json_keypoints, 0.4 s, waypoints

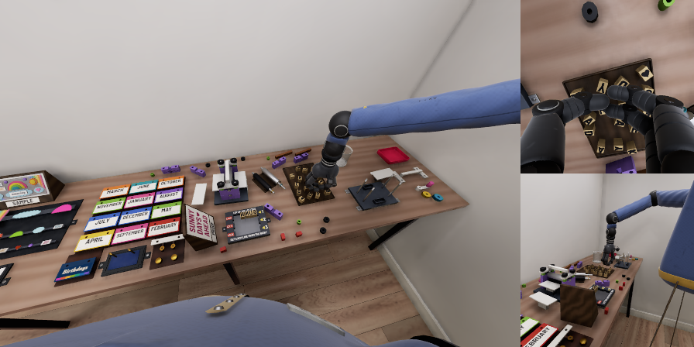R 692 -176 76, 1 -1 -100, -8 100 -1, 0, tips 0 -9 158, 15 9 160, -15 7 160. Base. Camera 136 8 762, 66 12 -74, 18 -98 0
{"arm": {"points": [691.6, -175.0, 196.0, 693.2, -186.1, 76.1, 691.5, -166.1, 75.9], "thumb": [0.0, -8.8, 158.4], "index": [15.2, 9.2, 160.3], "middle": [-15.2, 7.2, 160.0]}, "base": [0.0, 0.0, 0.000]}

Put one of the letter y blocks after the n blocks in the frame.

{"arm": {"points": [693.5, -184.8, 189.2, 694.0, -204.4, 69.4, 694.1, -167.1, 69.1], "thumb": [0.0, -20.6, 158.3], "index": [15.2, 19.6, 160.2], "middle": [-15.2, 19.1, 160.0]}}
